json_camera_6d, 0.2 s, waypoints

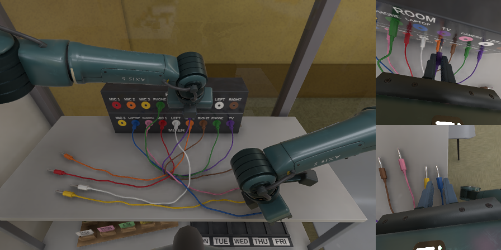R 210 200 450, 48 59 65, 21 65 -73, 23. L 6 -33 557, 0 34 94, 100 1 0, 12. Base. Head 0 41. Camera 1283, 0 -75 -66
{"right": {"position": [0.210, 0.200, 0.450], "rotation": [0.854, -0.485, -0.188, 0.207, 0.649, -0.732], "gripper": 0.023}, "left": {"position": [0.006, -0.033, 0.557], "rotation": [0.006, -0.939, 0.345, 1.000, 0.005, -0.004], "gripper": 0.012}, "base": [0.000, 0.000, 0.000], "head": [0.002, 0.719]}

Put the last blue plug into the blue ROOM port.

{"right": {"position": [0.212, 0.205, 0.454], "rotation": [0.854, -0.485, -0.189, 0.206, 0.649, -0.733], "gripper": 0.023}, "left": {"position": [0.007, -0.036, 0.561], "rotation": [0.006, -0.938, 0.345, 1.000, 0.004, -0.004], "gripper": 0.000}, "base": [0.000, 0.000, 0.000], "head": [0.001, 0.719]}
